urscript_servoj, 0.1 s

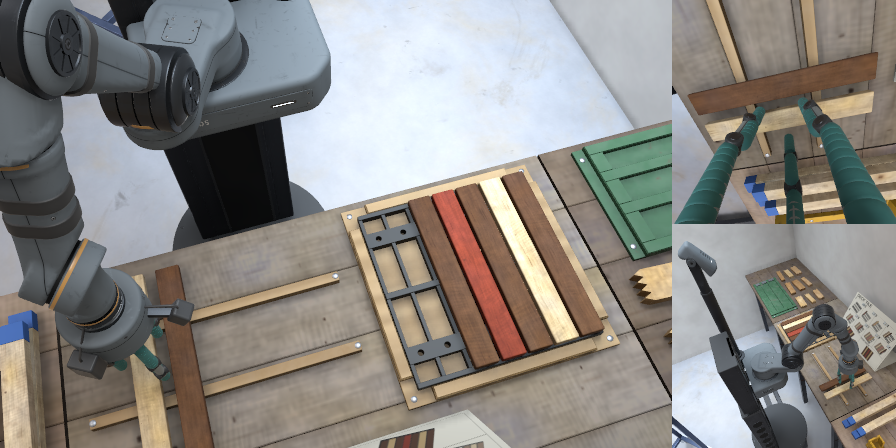R joints 26 -1 27 133 -6 24 28, 452 -185 57, 1 0 -100, 86 50 1, 60. Torso joints 739. Camera 771 11 918, -46 13 -88, 29 96 -1
servoj([0.4585, -0.0244, 0.4635, 2.3145, -0.0970, 0.4145, 0.4961])
rq_move(135)
set_torso([0.739])

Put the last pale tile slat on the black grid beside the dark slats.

servoj([0.4491, -0.0168, 0.4803, 2.3086, -0.1152, 0.4005, 0.5301])
